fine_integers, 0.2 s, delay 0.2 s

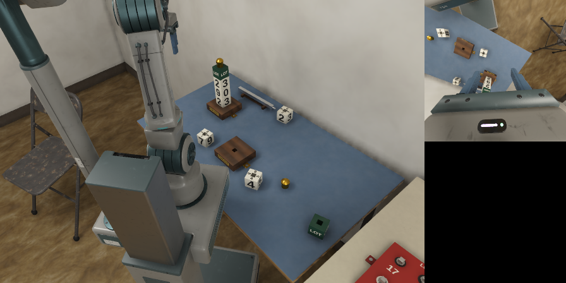R 437 132 446, -3 0 -100, 14 99 0, 70. Base. Camera -510 -326 985, 68 24 -69, 24 -97 -10
43676,13212,44589,-2132,-31043,-36,7000,0,0,0

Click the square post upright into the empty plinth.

50345,6718,44545,-6645,-29652,-480,5600,-15,0,0
